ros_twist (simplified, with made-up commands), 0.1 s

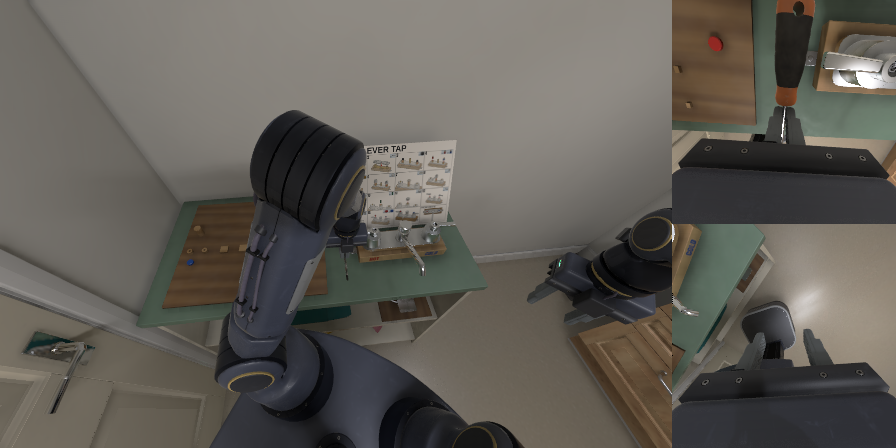R 358 -273 1130, 0 0 -100, -23 -97 0, 53. L 392 170 962, 0 1 -100, 50 -87 0, 5. Base. Head 25 52. Camera 40 31 1584, 56 27 -78, 43 -90 0

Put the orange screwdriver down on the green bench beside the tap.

right_twist: {linear: {x: 0.000, y: 0.000, z: 0.000}, angular: {x: 0.00, y: 0.00, z: 0.00}}
right_gripper: {position: 0.053}
left_twist: {linear: {x: 0.010, y: 0.001, z: -0.214}, angular: {x: 0.05, y: 0.04, z: 0.02}}
left_gripper: {position: 0.000}
cmd_vel: {linear: {x: 0.000, y: 0.000}, angular: {z: 0.00}}
head: {pan: 0.00, tilt: 0.00}
